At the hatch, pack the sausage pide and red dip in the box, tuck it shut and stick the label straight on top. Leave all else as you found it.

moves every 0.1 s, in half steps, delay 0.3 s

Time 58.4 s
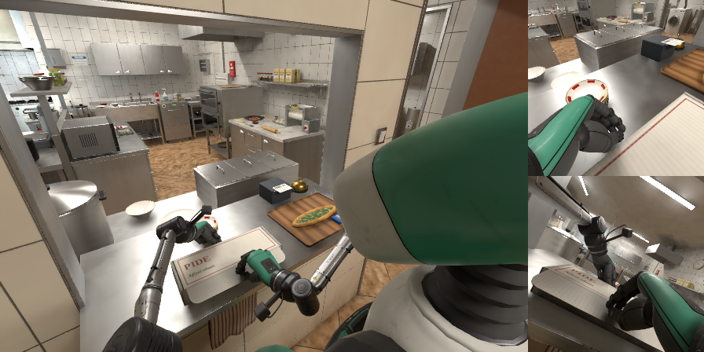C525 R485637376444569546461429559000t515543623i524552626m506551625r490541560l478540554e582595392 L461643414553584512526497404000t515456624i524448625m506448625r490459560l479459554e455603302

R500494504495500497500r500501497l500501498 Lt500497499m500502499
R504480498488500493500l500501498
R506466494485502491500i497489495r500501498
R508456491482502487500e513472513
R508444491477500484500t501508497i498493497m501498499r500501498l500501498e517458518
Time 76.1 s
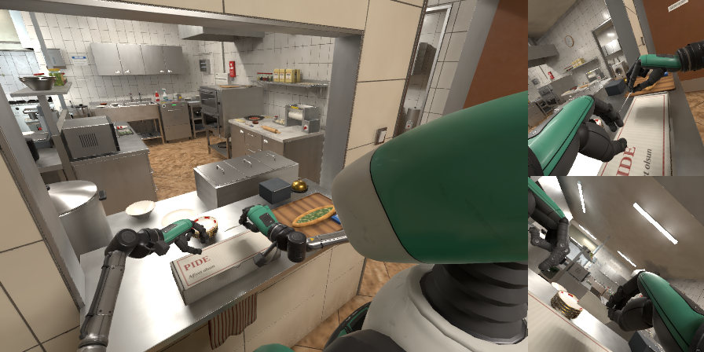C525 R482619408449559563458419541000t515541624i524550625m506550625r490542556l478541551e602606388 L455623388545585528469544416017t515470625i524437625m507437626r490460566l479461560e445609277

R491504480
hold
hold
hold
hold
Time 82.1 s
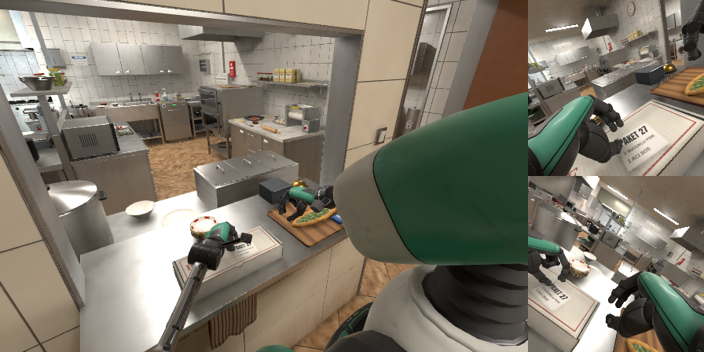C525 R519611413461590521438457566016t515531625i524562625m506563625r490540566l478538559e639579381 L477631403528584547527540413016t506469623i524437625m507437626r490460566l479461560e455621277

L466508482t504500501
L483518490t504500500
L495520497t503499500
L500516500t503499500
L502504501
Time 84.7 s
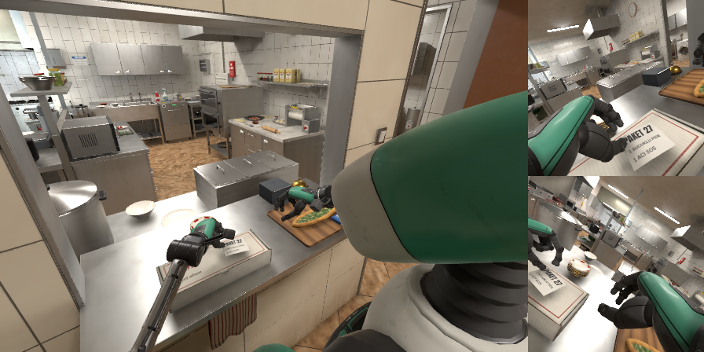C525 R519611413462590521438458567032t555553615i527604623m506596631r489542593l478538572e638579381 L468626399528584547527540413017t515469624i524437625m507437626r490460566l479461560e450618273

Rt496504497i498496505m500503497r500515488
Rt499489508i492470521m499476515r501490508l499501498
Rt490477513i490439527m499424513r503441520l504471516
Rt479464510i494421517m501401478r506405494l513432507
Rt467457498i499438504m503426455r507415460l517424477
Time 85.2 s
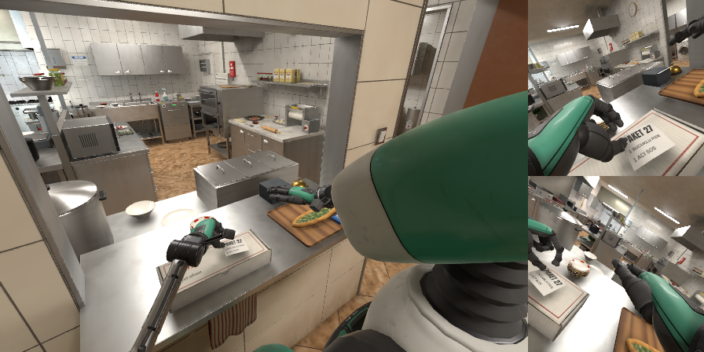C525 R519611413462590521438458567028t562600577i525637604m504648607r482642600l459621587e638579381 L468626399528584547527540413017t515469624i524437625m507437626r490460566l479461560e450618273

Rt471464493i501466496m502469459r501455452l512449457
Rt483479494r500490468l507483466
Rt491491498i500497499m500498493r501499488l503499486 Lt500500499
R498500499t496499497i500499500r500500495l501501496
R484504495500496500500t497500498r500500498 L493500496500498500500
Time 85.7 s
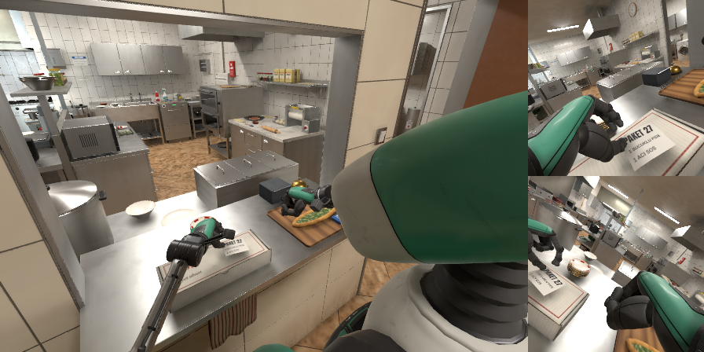C525 R519611413462590521438458567000t529549585i517550625m506545580r489540575l476538567e639579381 L468626399528584547527540413017t515469624i524437625m507437626r490460566l479461560e450618273

R464508490499490502500t499500498l500500499 L485500491500494500500
R438514483496484502500t499500498 L478502489500492500500
R417520478493478503500i500499500 L475502487500490500500t501501501
R406522474492476505500 L475502487500490500500e494498482
R403522474492476505500 L475504487500492500500
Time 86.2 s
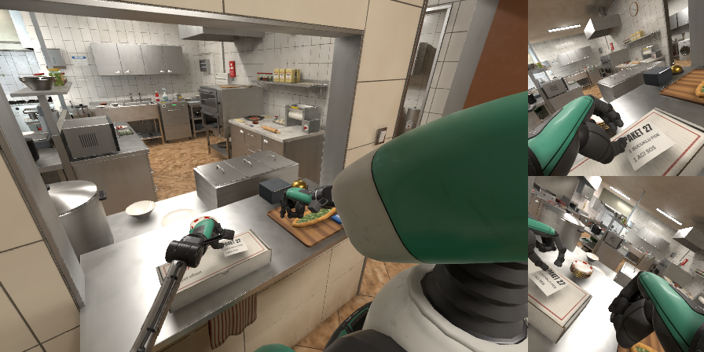C525 R514612411460590519435458564000t521544581i517548625m506543575r490540567l478539560e633582384 L466626398527584548529540413017t515469624i524437625m507437626r490460566l479461560e450618271

R406524474495476504500e423522526 L476502486500492500500
R411526474495478504500 L478502487500490500500t500499500
R422530474497484505500 L478502487500490500500
R434532474498492503500 L476502486500492500500t499499500
R450532479 L481506489500494500500
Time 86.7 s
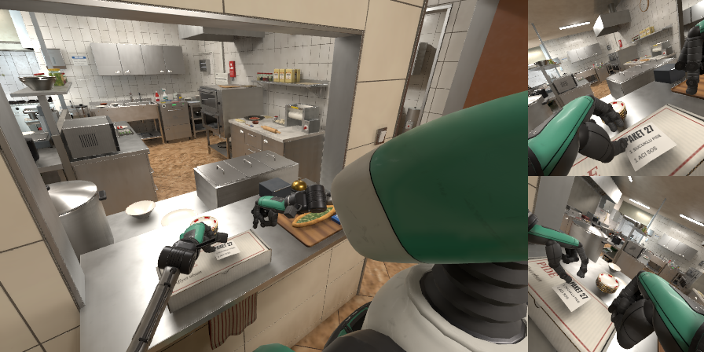C525 R489618404455589504424460551000t521544580i518547624m506543575r490540567l477539560e614589392 L459627394523583550536540416018t516470624i524437625m507437626r490460566l479461560e449618267

R462528482 L490510494500496500500
R478518489 L497510498
L500506500500498500500
hold
hold
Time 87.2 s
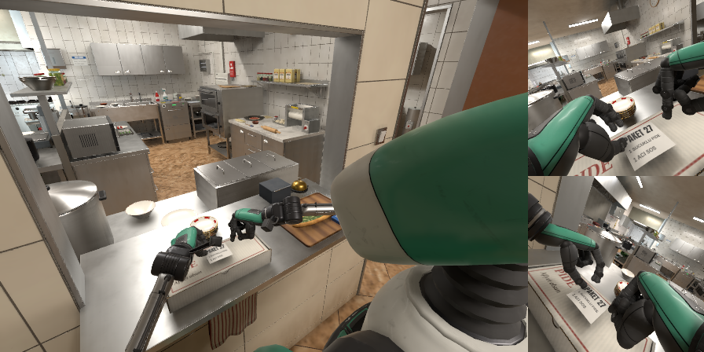C525 R475626398454589500422460548000t521544580i518547624m506543575r490540567l477539560e602596392 L455629392520583551541540418017t515469624i524437625m507437626r490460566l479461560e449619264

hold
R489508496 L500504500
R480518490 L498508499
R478524489 L498510499
R482524491 L498510499
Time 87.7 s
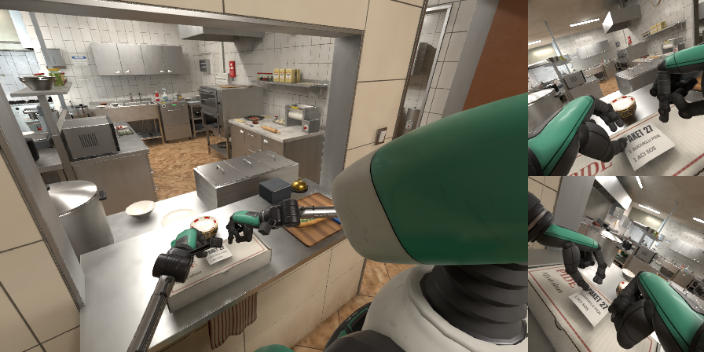C525 R475626398454589500422459548000t521544580i518547624m506543575r490540567l477539560e601596392 L455629392520583551542540419017t515469624i524437625m507437626r490460566l479461560e450619264

R489522496
R495518497
R500518500
R501518498
hold
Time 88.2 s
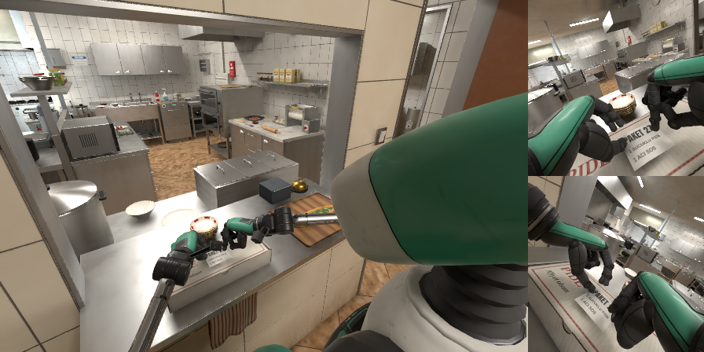C525 R470632396454589500422459548000t521544580i518547624m506543575r490540567l477539560e597600391 L455632392520583551542540419017t515469624i524437625m507437626r490460566l479461560e450620264

R500502500
hold
R500500500 Lt501501500
hold
hold
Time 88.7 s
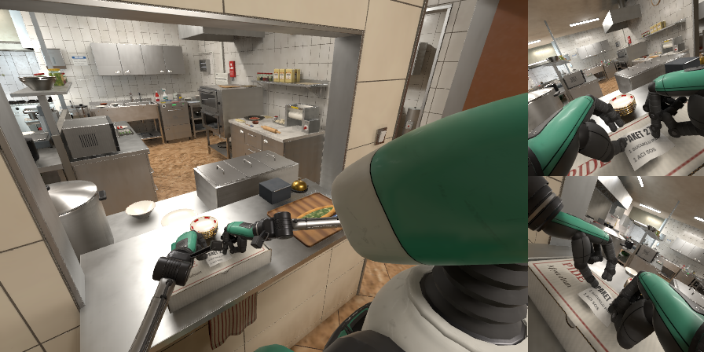C525 R470635396454589500422459548000t521544580i518547624m506543575r490540567l477539560e597601390 L455632392520583551542540419017t515469624i524437625m507437626r490460566l479461560e450620264

hold
hold
R500502500
R500506500
R500508500
R500512500i499502501
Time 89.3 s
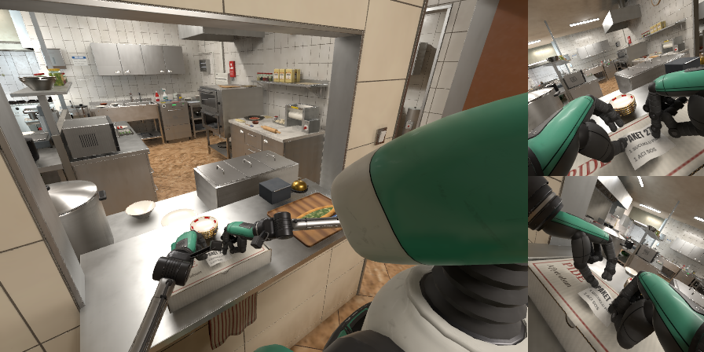C525 R470635396454589500422459548000t521544580i518547624m506543575r490540567l477539560e597602390 L455632392520583551542540419017t515469624i524437625m507437626r490460566l479461560e450620264

hold
Lt500501500
hold
Lt499501500
Ri500501500
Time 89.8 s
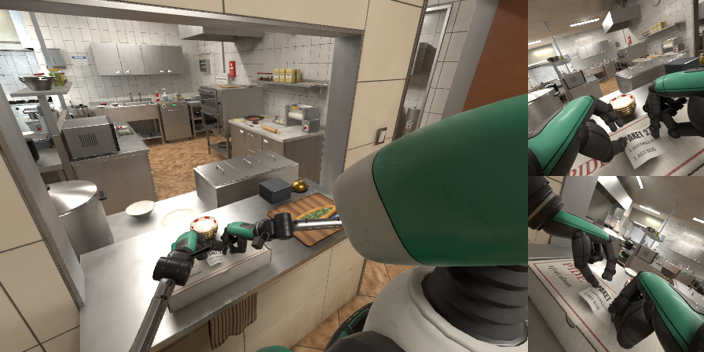C525 R470635396453588501423458548000t521544580i517547624m506543575r490540567l477539560e597602390 L455631392520583552542541419016t515468624i524437625m507437626r490460566l479461560e450620264

L497502498
Ri500499500 L493502496t500502501
Ri500501501 L489502496
L485500493
L486500492t497503500
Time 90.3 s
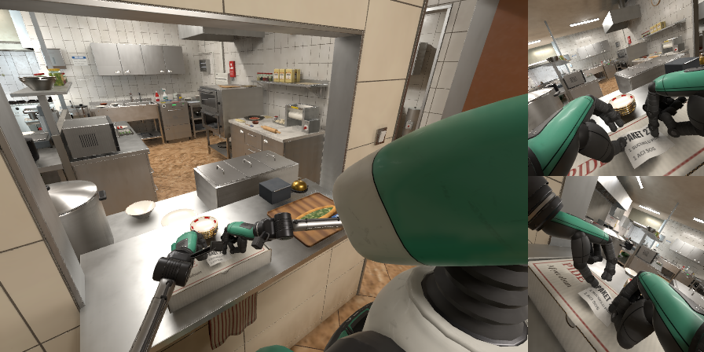C525 R470635396453588500423458548000t521544580i517547624m506543575r490540567l477539560e597602390 L455632392520583552542540419016t516468624i524437625m507437626r490460566l479461560e450620264

L486498492
Ri499501500 L486498492t495502500
L486498492t495502500
Ri499501500 L490500494t495501500
Lt494501500
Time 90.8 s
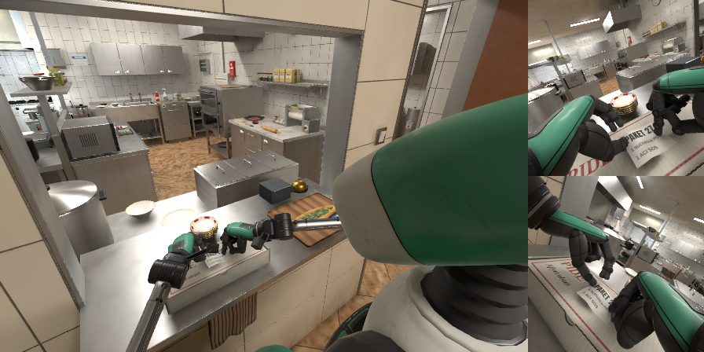C525 R470635396453588500423458548000t521544580i517549625m506543575r490540567l477539560e597602390 L452632390520583552542541419018t517470625i524437625m507437626r490460566l479461560e449619262

hold
Lt493500499
Ri499502501
Lt493499499
Ri499501500 Lt493499499
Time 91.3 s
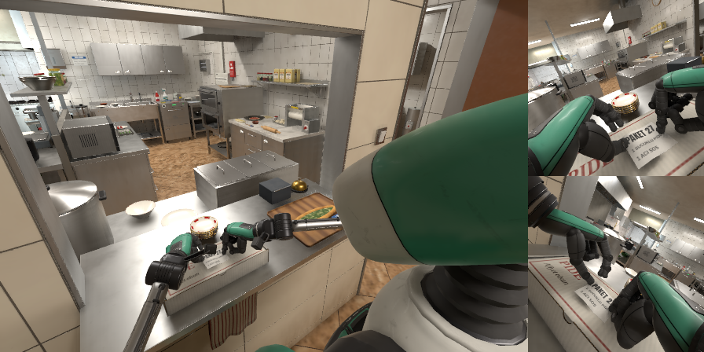C525 R470635396453588500423458548000t521544580i517548625m506543575r490540567l477539560e597602390 L452632390520583552542541419018t517471625i524437625m507437626r490460566l479461560e449619261

Ri500499500
R501506503e501492503 Lt493499499
R502496501 L494498499
R499486495499506502500 L496498500
R497480482498514508500i500498499 Lt501499500
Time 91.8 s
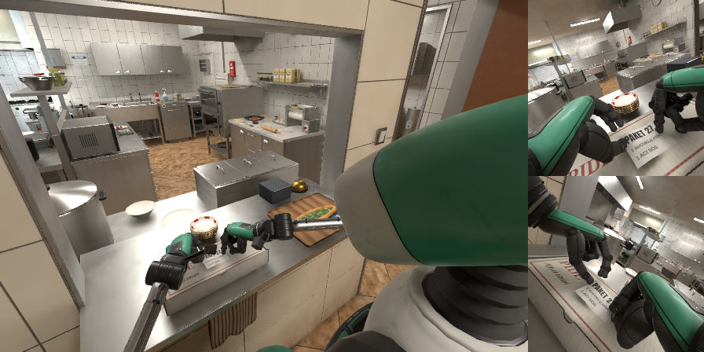C525 R470635396453588500423458548000t521544580i517551625m506543575r490540567l477539560e597601390 L452632390520583552542541419018t514470624i524437625m507437626r490460566l479461560e449619261

R498482473497518510500 Lt505500501
R499486474498516508500
R500492484499510506500i500499500 Lt503500500
R501496494i500498500 Lt502500500
R501498498500502500500i500499500
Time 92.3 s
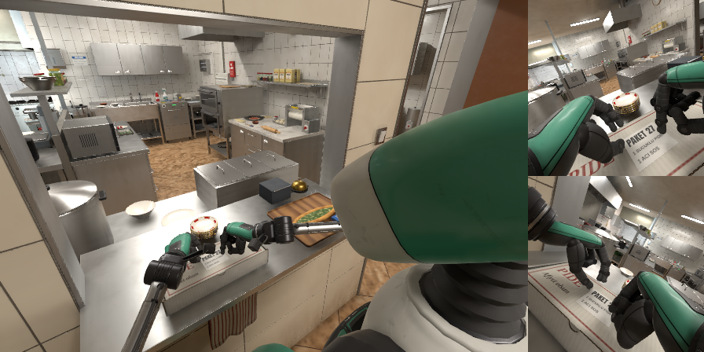C525 R469631392449586504430456557000t521544580i517548624m506543575r490540567l477539560e596606388 L451632390520583552542540419017t513469624i524437625m507437626r490460566l479461560e449618261

R500500500i500501500
hold
Ri501504501m500498502
Ri501504502m500502505
Rm500502505
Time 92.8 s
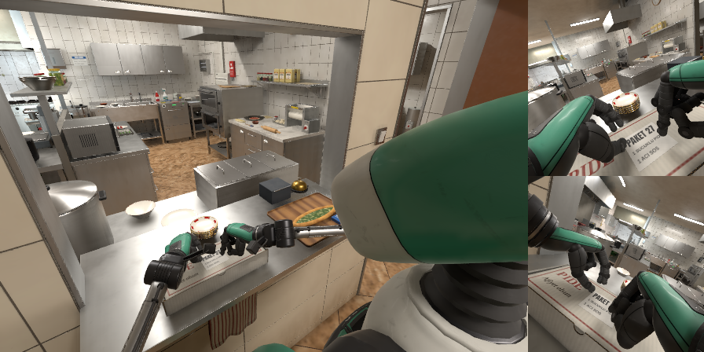C525 R470631391448585505432455558000t521544580i518546624m506543575r490540567l477539560e596607387 L451632390520583551542540419017t515469624i524437625m507437626r490460566l479461560e449618261

Ri501504501m500502505
Ri501504501m499502505
Ri501504501m499502505
Ri501504501m500503505
Ri500504501m500503505
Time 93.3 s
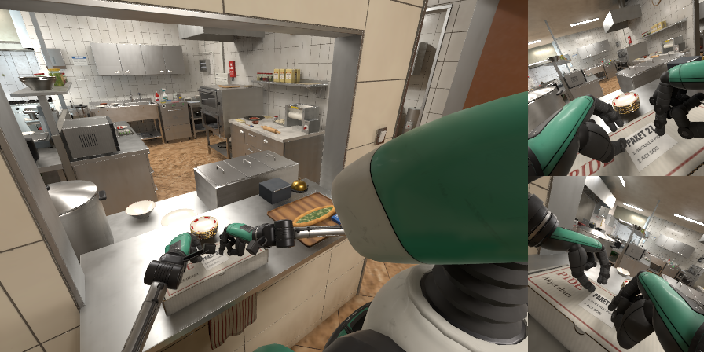C525 R470631391448585505432455558000t521544580i519551625m506545582r490540567l477539560e596607387 L451632390520583551542540419017t515469624i524437625m507437626r490460566l479461560e449618261

Ri500504501m500503505
Ri500504501m500503505
Ri500504501m500503505
Ri500504500m500502504
Ri500504500m500501503
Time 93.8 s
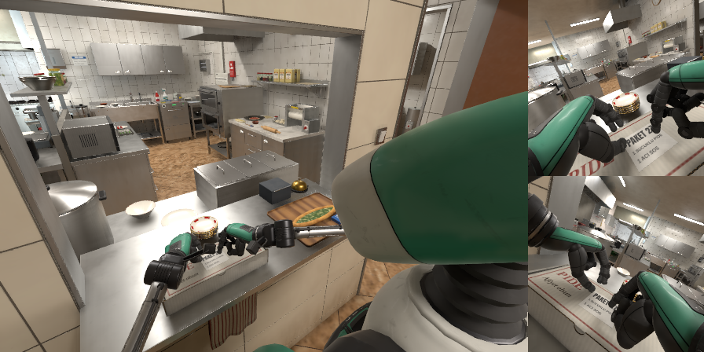C525 R470631391448585505432455558000t521544580i520557627m505549590r490540567l477539560e596607387 L451632390520583551542540419017t515469624i524437625m507437626r490460566l479461560e449618261

Ri500504500m500500503 L499490497t500505500i500494500m500494499
Ri500504500 L495476492t500511500i500489500m500488499
Ri500504500m500500503 L489464484499500502500t500516500i500484500m499484500
Ri500504500m500500503 L484460472500500504500t500512500
Ri500504500 L479462454499500506500i500494500
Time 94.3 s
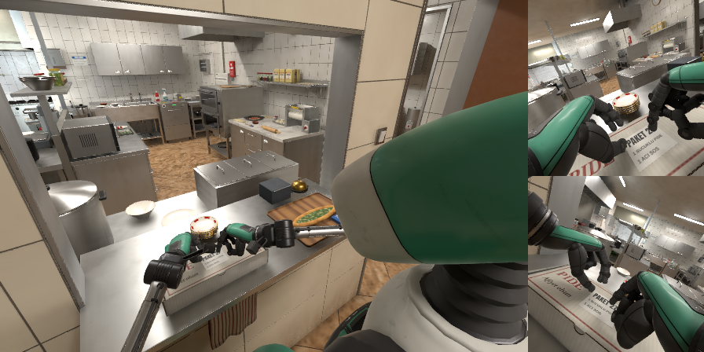C525 R470631391448585505432455558000t521544580i520563627m505551595r490540567l477539560e596607387 L451630389520583551542540419027t515474624i524432625m507432625r490460566l479461560e448618261

Ri500504500m500500503 L472468434497498510500m500498500
Ri501504500m500500503 L467470424496498511500
Ri501504500 L466472421494498513500
Ri500504500m500501503 L468470422494498513500
Ri500504499m500501503 L468470422494498513500
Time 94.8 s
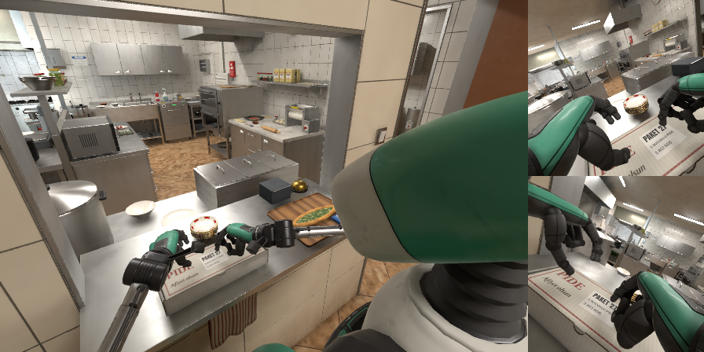C525 R469631391448585505432455558001t521544580i520570627m505551601r490540567l477539560e596607387 L443620374512586550540542418050t515486624i524421625m506420625r490460566l479461560e443610249

Ri500504499 L467472426496498511500e490414424
Ri500504499m500501503 L469476435494498510500e494408433
Ri500505499 L477480446495498509500
Ri500506500m500501503 L484484460496500507500
Ri500507500m500501503 L491490476498500503500
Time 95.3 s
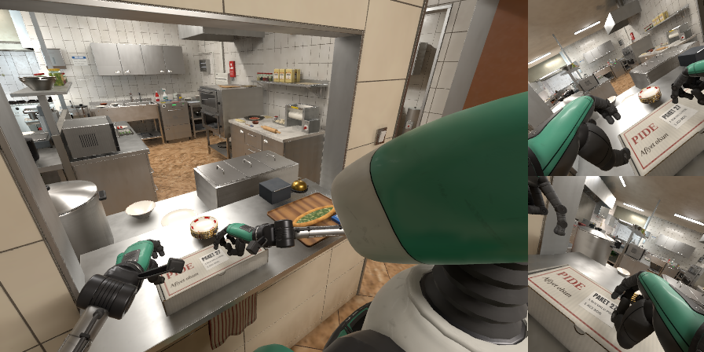C525 R470631391448585505432455558005t521544580i520575626m505552604r490540567l477539560e596607387 L435614357502588547537543417050t515486624i524421625m506420625r490460566l479461560e440591229

Ri501507500 L495496490
Ri501506499m500501503
hold
Rm500501503
R493500496498498499500
